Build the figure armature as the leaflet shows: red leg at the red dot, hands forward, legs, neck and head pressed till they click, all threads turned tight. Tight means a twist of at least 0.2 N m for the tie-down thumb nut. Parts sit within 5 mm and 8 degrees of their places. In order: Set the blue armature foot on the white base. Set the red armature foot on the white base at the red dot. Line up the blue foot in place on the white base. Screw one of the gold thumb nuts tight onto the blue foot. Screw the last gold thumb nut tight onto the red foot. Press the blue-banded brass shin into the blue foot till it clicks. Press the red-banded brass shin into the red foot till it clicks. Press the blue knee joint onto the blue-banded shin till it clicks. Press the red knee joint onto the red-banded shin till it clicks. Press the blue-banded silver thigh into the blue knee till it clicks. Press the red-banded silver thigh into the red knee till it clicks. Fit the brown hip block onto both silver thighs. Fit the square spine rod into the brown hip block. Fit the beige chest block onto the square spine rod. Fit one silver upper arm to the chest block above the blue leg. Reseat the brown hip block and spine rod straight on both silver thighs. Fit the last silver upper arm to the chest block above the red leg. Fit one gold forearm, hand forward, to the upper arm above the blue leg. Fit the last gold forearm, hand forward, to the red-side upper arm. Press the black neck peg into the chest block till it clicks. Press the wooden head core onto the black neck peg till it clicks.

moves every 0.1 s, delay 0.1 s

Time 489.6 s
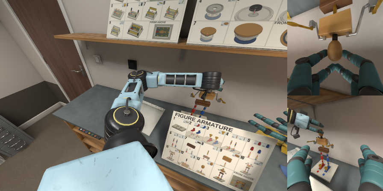C539 R626583312490508599599501510112t519434631i519566631m481566631r481434631e580582201 L598577370562544565428498569026t518521630i519478631m481496628r481505628e491565354 E572538

L500506499
L500507499
L500509500
L500510501
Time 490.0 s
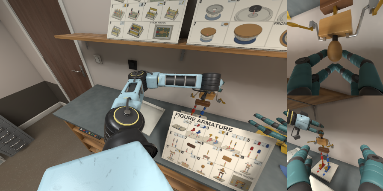C538 R627583313490508599599500510112t519434631i519566631m481566631r481434631e581582201 L598577370562543565428498569026t518521630i519478631m481496628r481505628e491565355 E572538

hold
Lt501478492i499538479
L501508501t501477490i500536481
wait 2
L500503501t501482493i500530486m500521487r500478487
L500499501499500501500t501486495i500525490m500516491r500483491
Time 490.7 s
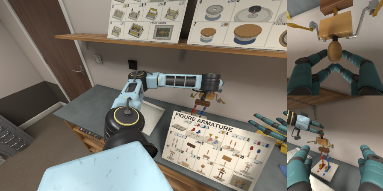C538 R627583313490508599599500510112t519434631i519566631m481566631r481434631e581582202 L599578370562543565428499569026t518520630i519478631m481496628r481505628e492565355 E572538

L501498504496500501500t501489497i500521493m500512494r500487494
L502498507494500502500t501491498i500518494m500510495r500489495
L503498510491501503500t500492498i500515495m500508496r500491496
L504499511490501504500t500492498i500514496m500507497r500493497
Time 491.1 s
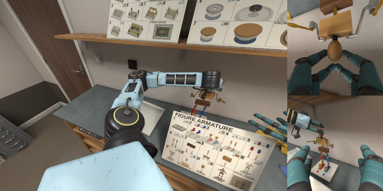C538 R627583313490508599599501510112t519434631i519566631m481566631r481434631e580582201 L598577371561546564428500569028t518521630i519477631m481495629r481506629e491565354 E572538

L504500512489500505500t500493498i500512496m500506497
L504500513489500504500t500493499i500512497m500505498r500494498
L504500512490500504500t500494499i500511497r500495498
L504500509492500503500m500504498
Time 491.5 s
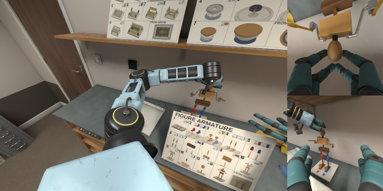C538 R626583313490508599599500510112t519434631i519566631m481566631r481434631e580582201 L600577375559557557428505569028t518521630i519477631m481494629r481506629e493564354 E572538

L502500505i500511497
L500499501498500501500i501510497r500495498
Lr500496498
L499499499i501510497
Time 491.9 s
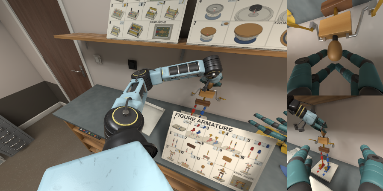C538 R626583312490508599599501510112t519434631i519566631m481566631r481434631e580582201 L601578378557563552428508569029t518522631i519477631m481494629r481507630e495564354 E572538

Li501510497
Li501510497
L499499498t500495499i501510498m500504499
L498499496502500499500
L498499494503500499500
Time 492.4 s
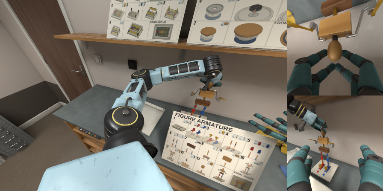C538 R626583312490508599599501510112t519434631i519566631m481566631r481434631e580582201 L601578378557563552428508569029t518522631i519477631m481494629r481507629e495564354 E572538

L497499492505500499500
L497499491506500498500
L496499490506500498500
L497499491506500498500
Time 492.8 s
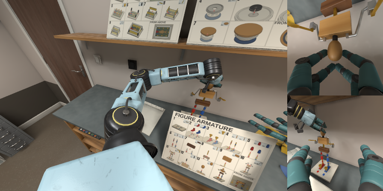C538 R626583312490508599599501510112t519434631i519566631m481566631r481434631e580582201 L600577376558559556428505569029t518522631i519477632m481494630r481507629e494564354 E572538

L497499492505500499500
L498499493505500499500i501510497
L498499494504500499500i501510497
L498499495i501510497
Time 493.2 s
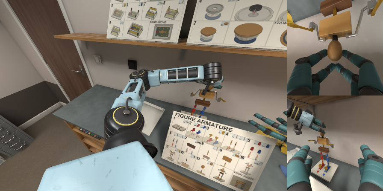C538 R626583312490508599599501510112t519434631i519566631m481566631r481434631e580582201 L599577374559555560428502569029t518522631i519477632m481494630r481507629e493564354 E572538

L498499496i501509497
L499499497501500500500i501509497
Li501509497
Lt500494498i502509497
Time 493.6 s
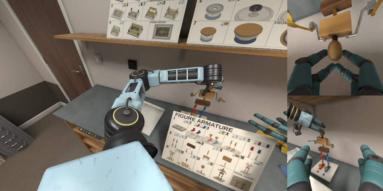C539 R626583312490508599599501510112t519434631i519566631m481566631r481434631e580582201 L599577373559553560428501570029t518522631i519477631m481494630r481507629e493564354 E572538

Li502509498
Li502509498
Li502510498
Li502510498
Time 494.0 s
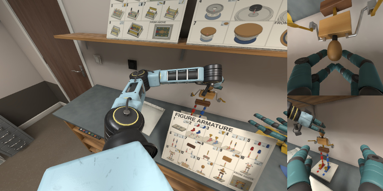C539 R626583312490508599599501510112t519434631i519566631m481566631r481434631e580582201 L599577373559553561428501570029t518521630i519476631m481494630r481507629e493564354 E572538

Lt500496499i501508498m500503499r500497499
Lt500499500i500503500m500501500r500499500
Lt500501500i500499500m500499500r500501500
Lt500503500i500497500m500497500r500503500
Lt500505500i500495500m500495500r500505500
Lt500515500i500486499m500476501r500522501
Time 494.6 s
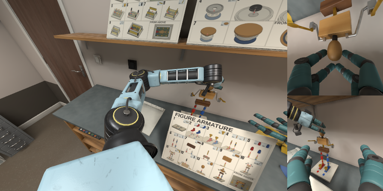C538 R626583312490508599599501510112t519434631i519566631m481566631r481434631e580582201 L599577373559553561428501570033t518523631i519474632m481492630r481509630e493564354 E572538

Lt500511500i500490499m500477501r500522501
Lt500505500i500496499
Lm500490500r500510500
Li500503500
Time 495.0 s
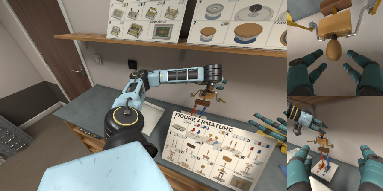C539 R626583312490508599599501510112t519434631i519566631m481566631r481434631e580582201 L599577373559553561428501570053t518534631i519465631m481471631r481529631e493564354 E572538

hold
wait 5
L498499496501500499500t500495500i500505500m500505500r500495500
L498499495502500499500
L497499494502499499500i500505500m500505500
